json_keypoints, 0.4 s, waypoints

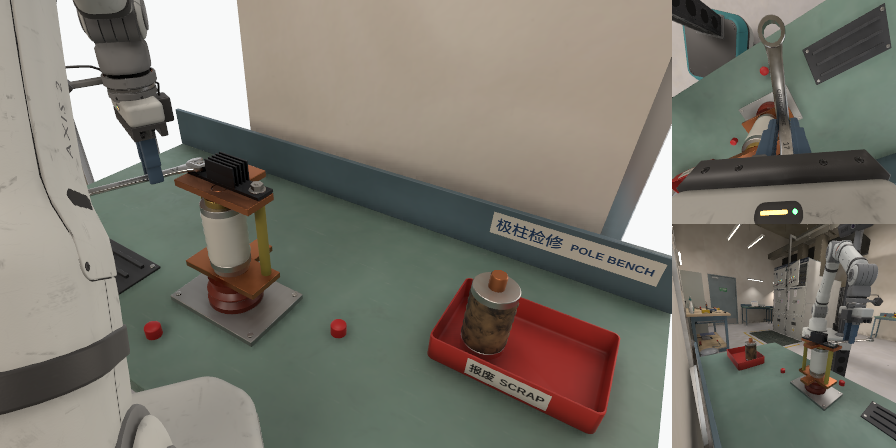R 83 550 262, 0 -2 -100, -28 96 -2, 18. Base. Camera 162 -135 594, 25 79 -56, 95 -30 0
{"arm": {"points": [82.4, 552.4, 382.1, 88.1, 532.2, 262.4, 77.5, 568.5, 261.8]}, "base": [0.0, 0.0, 0.000]}

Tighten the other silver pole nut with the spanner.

{"arm": {"points": [80.6, 589.7, 381.8, 79.2, 579.4, 261.8, 83.1, 599.1, 261.8]}}
